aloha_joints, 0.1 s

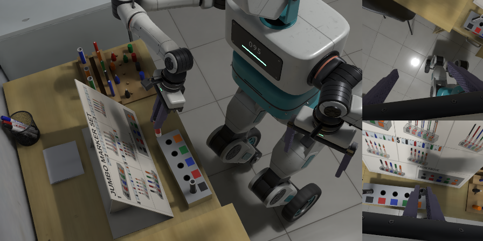R joints 97 27 -86 115 -101 99 -79, 446 -94 174, 33 -10 -94, -27 -96 1, 17. L joints 160 79 -115 128 -51 115 -105, 249 330 306, 0 0 -100, 33 -94 0, 128. Torso joints 279. Base. Camera 820 625 1398, -30 -46 -84, -79 61 -6
[2.788, 1.371, -2.003, 2.236, -0.887, 2.010, -1.833, 1.00, 1.698, 0.476, -1.493, 2.006, -1.755, 1.733, -1.373, 0.13, 0.279, 0.000, 0.000, 0.000]

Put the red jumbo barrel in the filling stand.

[2.788, 1.372, -2.003, 2.236, -0.887, 2.010, -1.833, 1.00, 1.687, 0.311, -1.508, 1.895, -1.777, 1.726, -1.320, 0.00, 0.279, 0.000, 0.000, 0.000]
